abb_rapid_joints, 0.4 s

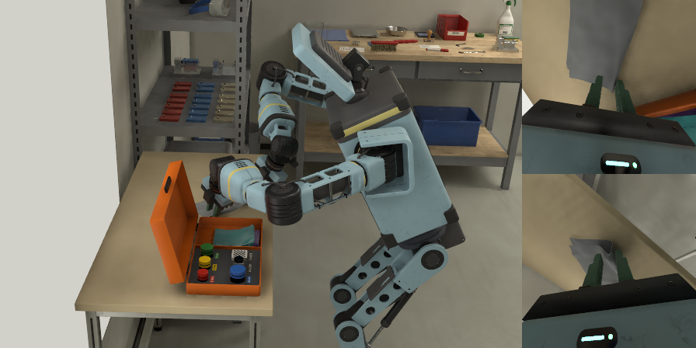R joints 136 7 -117 120 -104 79 66, 416 -44 28, 39 -19 -90, -65 63 -42, 23. L joints 109 39 -88 99 -96 62 -77, 562 109 27, 20 -38 -90, -65 64 -41, 24. Torso joints 393. Base. Camera 379 2057 1052, 1 -91 -41, -100 -3 3
T_ROB_R: MoveAbsJ [136.2,7.4,-116.8,120.3,-103.8,79.3,66.3], vmax, fine, tool0;
T_ROB_R: g_MoveTo 23.5;
T_ROB_L: MoveAbsJ [108.7,39.1,-87.6,98.8,-96.3,62.2,-76.7], vmax, fine, tool0;
T_ROB_L: g_MoveTo 23.8;
Set_torso [392.9];
Set_base [0.0,0.0,0.0];

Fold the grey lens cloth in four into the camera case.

T_ROB_R: MoveAbsJ [136.7,7.6,-115.9,120.5,-102.8,79.6,66.0], vmax, fine, tool0;
T_ROB_L: MoveAbsJ [109.3,39.5,-87.3,99.6,-96.1,63.0,-76.2], vmax, fine, tool0;
Set_base [0.1,0.2,0.0];
